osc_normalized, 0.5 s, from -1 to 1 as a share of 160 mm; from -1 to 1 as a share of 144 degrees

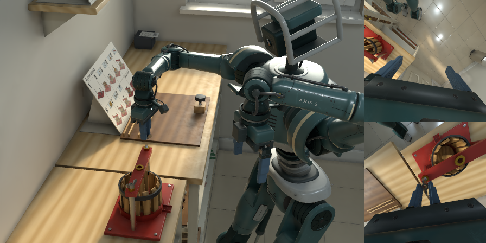R 429 -233 245, 0 0 -100, 70 71 0, 17. L 334 319 479, 0 0 -100, 0 100 0, 110. Base. Camera 819 1122 1158, -31 -80 -52, -93 36 1

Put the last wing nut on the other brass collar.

[0.001, -0.001, -0.080, 0.000, 0.000, 0.000, 1.00, 0.000, 0.000, 0.000, 0.000, 0.000, 0.000, -1.00, 0.000, 0.000, 0.000]
